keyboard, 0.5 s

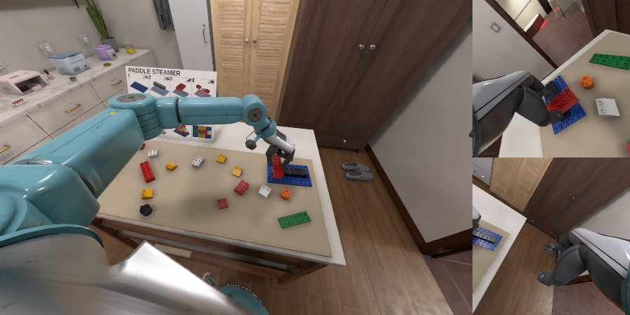R 374 152 174, 0 100 0, 45 0 89, 27, tips 15 18 124, 16 76 125, 6 44 74. L 146 418 363, -1 100 0, -100 -1 6, 15, tips 15 -26 124, 15 -66 126, 6 -45 63. Base. Head 27 47. Camera 497, 0 73 68, 100 0 0

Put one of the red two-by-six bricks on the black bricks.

L> d32 f11 w5 e3 x15
